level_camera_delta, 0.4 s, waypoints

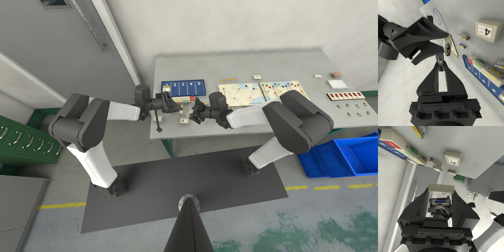R 17 602 375, -82 44 37, -30 23 -93, 54. L -47 561 378, 91 25 32, -35 88 33, 15. Camera 706, 0 89 45, 100 0 0

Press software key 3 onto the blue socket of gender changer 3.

R515483499510475501490 L513501493500503500490
